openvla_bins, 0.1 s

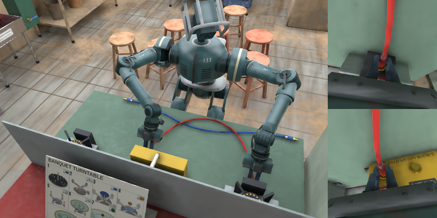R -76 204 1189, -13 94 32, 94 23 -27, 16. L 372 310 1057, -10 93 36, 94 21 -27, 16. Base. Camera 1033, -4 -71 -71

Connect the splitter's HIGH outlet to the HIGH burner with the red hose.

128 128 128 128 128 128 0 128 128 128 128 128 128 1 128 128 128
